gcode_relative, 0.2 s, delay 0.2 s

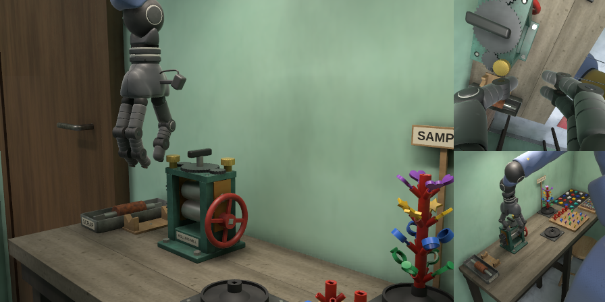R 610 49 1018, 1 0 -100, -88 -47 -1, 39, tips 0 -31 176, 15 31 178, -15 31 178. Camera 225 -844 1172, 53 83 -15, 84 -54 -1

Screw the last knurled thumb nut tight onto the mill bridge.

G91 G1 X14.4 Y-8.0 Z0.5 A0.0 B0.0 C0.0 S40.3
